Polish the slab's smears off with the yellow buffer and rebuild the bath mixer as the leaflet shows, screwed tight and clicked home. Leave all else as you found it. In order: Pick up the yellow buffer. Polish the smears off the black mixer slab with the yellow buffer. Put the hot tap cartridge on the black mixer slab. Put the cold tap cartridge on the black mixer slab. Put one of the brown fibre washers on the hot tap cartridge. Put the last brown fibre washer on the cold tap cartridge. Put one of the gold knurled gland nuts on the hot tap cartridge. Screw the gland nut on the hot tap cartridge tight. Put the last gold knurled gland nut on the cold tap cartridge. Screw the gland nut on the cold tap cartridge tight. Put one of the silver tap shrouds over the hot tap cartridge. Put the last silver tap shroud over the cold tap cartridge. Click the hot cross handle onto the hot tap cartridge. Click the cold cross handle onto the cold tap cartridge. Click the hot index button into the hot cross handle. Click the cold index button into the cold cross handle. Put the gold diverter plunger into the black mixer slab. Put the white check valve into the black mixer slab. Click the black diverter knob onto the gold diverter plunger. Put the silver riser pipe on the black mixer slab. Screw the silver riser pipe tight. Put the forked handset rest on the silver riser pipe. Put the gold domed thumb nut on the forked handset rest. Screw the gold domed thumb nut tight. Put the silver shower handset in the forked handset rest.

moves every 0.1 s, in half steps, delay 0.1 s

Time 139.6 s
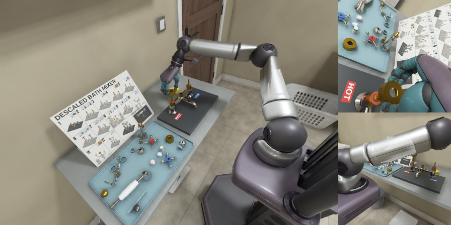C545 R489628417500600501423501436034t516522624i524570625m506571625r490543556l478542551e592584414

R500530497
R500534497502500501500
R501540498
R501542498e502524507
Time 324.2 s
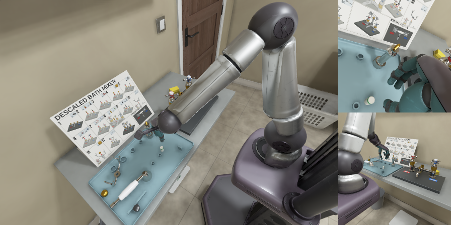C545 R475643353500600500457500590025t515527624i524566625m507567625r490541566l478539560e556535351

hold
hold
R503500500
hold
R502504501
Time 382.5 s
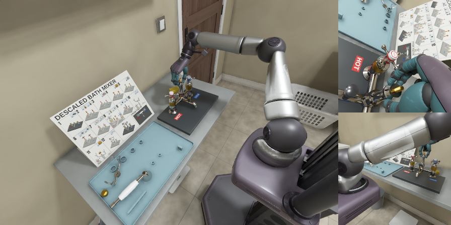C545 R502627436500600500424500436023t514528624i524566626m506565625r490541565l479539558e596577410

R502498497500506500500t504523492i498485495m499488495r500500497l501500498
R502498497500544500500t505528489i498483494m499485494r500500497l500500498
R502498497500590500500t505529489i497482494r500500497l500500498
R504498495500626500500r500500497l500500498
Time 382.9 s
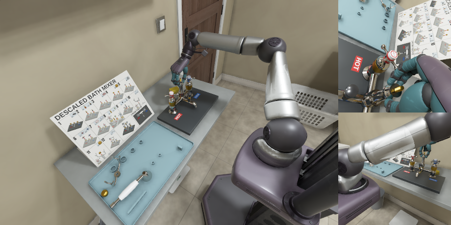C545 R502628436500600500420500440022t514528624i525565626m506565625r490540561l479540555e597576410

R502498494500642500500l500501498
R502500494500642500500r500501497l500501498
R502502494502640501500
R502502494500630503500
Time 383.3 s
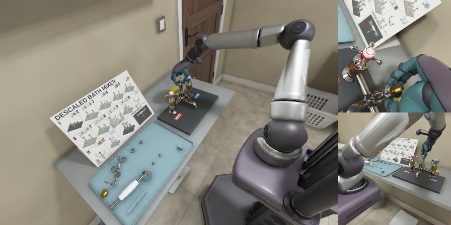C545 R502628435502600500401502511022t513528624i524565626m506565625r490541558l479541553e604555394

R501502496500618503500t507530488r499501499l500501499e378396354
R502500497500608503500
R502500497502606501500
R501498496502606501500t508530488r500501499e402478427
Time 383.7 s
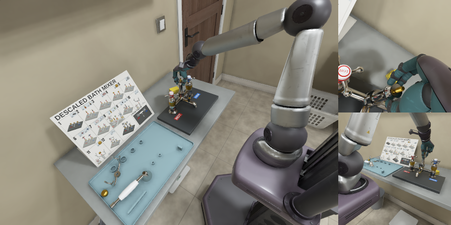C545 R502628435501600499431501572021t512529624i524565626m506565625r490542557l478542551e585536370

R501498496502608501500
R500500497502620501500
R500500497503626500500t506523493i498486496m500489496
R500498497503596500500t501508498i499495499m500496499
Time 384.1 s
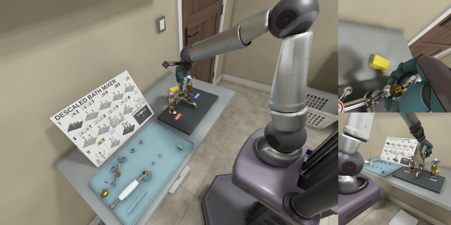C545 R502628435500600498486502599021t514529624i524565626m506564625r490543556l478542551e570533361

R500498497503554500500t499499500i500501500m500501500
Rt500497500i500503500m500503500
Rt501496500i500505500m500505500
Rt502495500i500505500m500505500r500498504l501498502
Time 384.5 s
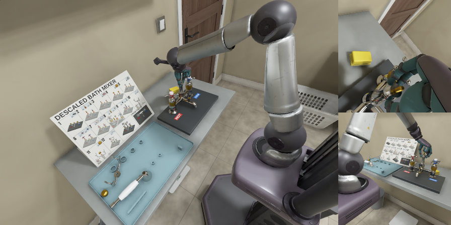C545 R502628435500600500528500596026t512526624i524567626m506567625r490543556l478542551e561536361

Rt501497500i500503499m500504500r500499504l501497503
Rt501499500i500500499m500501500r500500505l500498505
R503498500500494500500r500499505
R503500500500456500500r500499505l501500503
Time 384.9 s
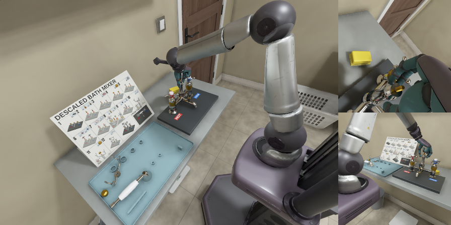C545 R502628435500600500528500596034t514523624i524571625m506572625r490541560l479539554e561536361

R503500500500414500500r500499503l501500502e562480492
R504500498502390501500r500500502
R506498499502388501500l500500502
R503498500502392501500r500500501
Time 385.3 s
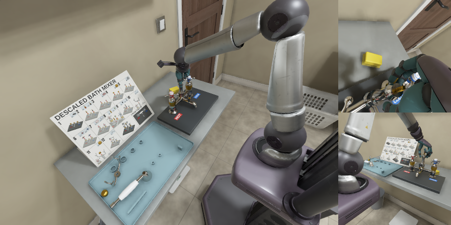C545 R502628435501600499491501600034t514523624i524571625m506571625r490540565l479539558e569534360

R502498501502396501500
R503498502502398501500e605530584
R503498502500396503500
R503494502499388502500
